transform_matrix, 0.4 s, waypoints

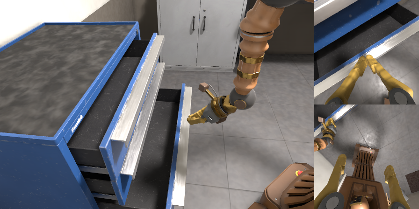R 426 63 995, 0 0 -100, 0 -100 0, 100. L 512 372 610, 64 30 -71, 42 -91 0, 0. Camera 116 772 1137, 65 -42 -63, -58 -81 -6
right matrix: 1.000 0.001 -0.001 0.426 0.001 -1.000 -0.002 0.063 -0.001 0.002 -1.000 0.995; gripper: 0.100
left matrix: 0.641 0.422 0.641 0.512 0.300 -0.907 0.297 0.372 0.706 0.002 -0.708 0.610; gripper: 0.000

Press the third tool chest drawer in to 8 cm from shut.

right matrix: 1.000 0.000 0.000 0.426 0.000 -1.000 -0.001 0.063 0.000 0.001 -1.000 0.995
left matrix: 0.642 0.421 0.641 0.493 0.300 -0.907 0.295 0.354 0.706 0.003 -0.709 0.543
